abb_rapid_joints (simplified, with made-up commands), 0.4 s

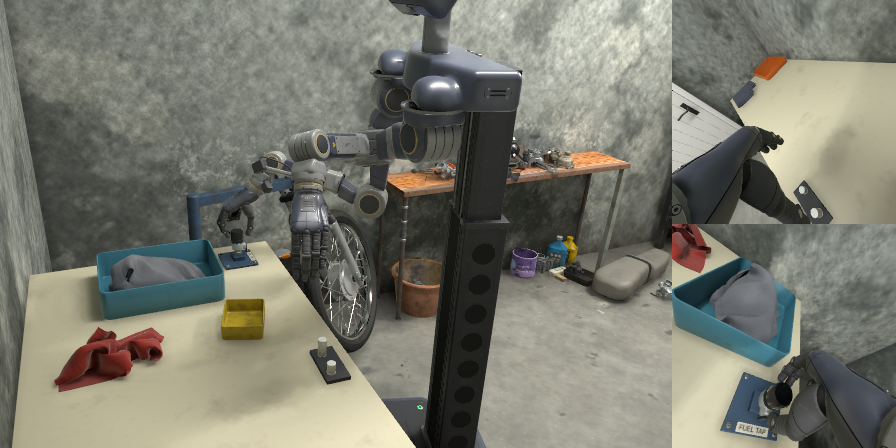R joints -4 12 19 92 9 -69 -21, 513 -259 875, -1 0 -100, 100 7 -1, 44, tips 15 17 125, 24 76 125, 7 76 125, -10 40 66, -21 39 60. L joints -71 70 88 123 -95 -73 41, 355 282 1050, 5 -2 -100, -1 -100 2, 96, tips 15 12 123, 21 -106 124, 4 -106 125, -13 -107 122, -28 -104 102. Torso joints 672. Base. Camera 401 1377 1602, -10 -91 -39, -99 10 3
T_ROB_R: MoveAbsJ [-3.7,12.2,19.3,91.8,8.8,-68.8,-21.0], v10, fine, tool0;
T_ROB_R: g_MoveTo 43.8;
T_ROB_R: Set_thumb [15.0,17.1,124.6];
T_ROB_R: Set_index [23.7,76.0,125.4];
T_ROB_R: Set_middle [6.7,75.9,125.2];
T_ROB_R: Set_ring [-9.7,40.1,65.7];
T_ROB_R: Set_little [-21.1,38.9,59.5];
T_ROB_L: MoveAbsJ [-70.7,70.0,87.8,123.0,-94.9,-73.0,41.0], v10, fine, tool0;
T_ROB_L: g_MoveTo 96.0;
T_ROB_L: Set_thumb [15.0,12.0,123.1];
T_ROB_L: Set_index [21.1,-105.6,124.2];
T_ROB_L: Set_middle [4.0,-106.2,125.3];
T_ROB_L: Set_ring [-12.6,-106.9,121.5];
T_ROB_L: Set_little [-28.2,-104.4,102.2];
Set_torso [671.8];
Set_base [0.0,0.0,0.0];

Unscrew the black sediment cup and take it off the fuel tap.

T_ROB_R: MoveAbsJ [-30.2,15.8,33.4,89.2,-32.0,-73.3,39.7], v300, fine, tool0;
T_ROB_R: Set_thumb [15.1,17.2,124.6];
T_ROB_R: Set_index [23.7,76.1,125.4];
T_ROB_R: Set_ring [-9.7,39.9,65.7];
T_ROB_R: Set_little [-20.9,38.9,59.6];
T_ROB_L: MoveAbsJ [-70.6,69.9,87.9,122.9,-94.8,-73.0,41.0], v10, fine, tool0;
Set_base [0.1,0.0,0.0];
